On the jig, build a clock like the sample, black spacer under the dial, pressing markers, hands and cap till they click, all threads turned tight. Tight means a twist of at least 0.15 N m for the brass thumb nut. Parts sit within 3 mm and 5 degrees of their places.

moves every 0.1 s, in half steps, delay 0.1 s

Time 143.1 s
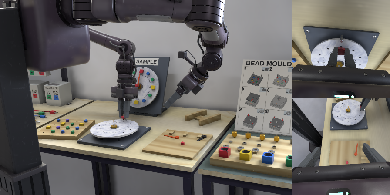C515 R517596575436572528540500592110e535512491 L467627632490598481588500453017e410526659

hold
L497504500
L497510500
L497510500
L497508500
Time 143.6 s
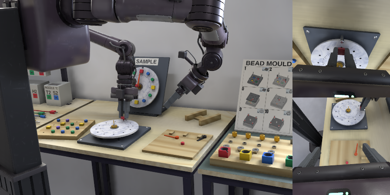C515 R517596575436572528540500592110e535512491 L467628632489598481588500453017e410527659

L500504503
L501502504502500499500
L500504503511500494500
L498502501521500488500
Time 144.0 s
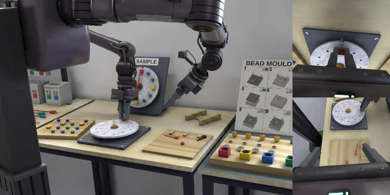C515 R517596575436572528540500592110e535512491 L468629632490598481588500453017e410527658

L497500500527500486500
L497502500525500487500
L497500500514500491500
L497500500505500496500
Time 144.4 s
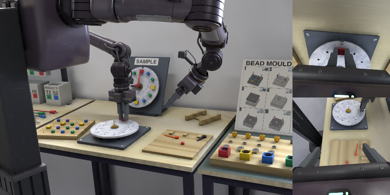C515 R517596575436572528540500592110e535512491 L467630632500600500588500453017e407527660

hold
hold
L497510500
L497518500
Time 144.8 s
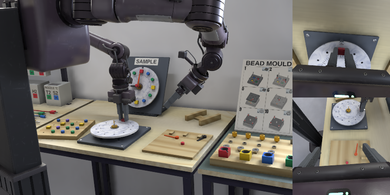C515 R517596575436572528540500592110e535512491 L467630632500600500588500453017e407527660

L497520500
hold
L497510500
L497502500500500500511
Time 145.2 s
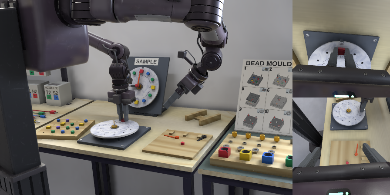C515 R516596575436572528540500592110e535512492 L467630632500600501588500453017e407527659

L497500500
hold
hold
hold
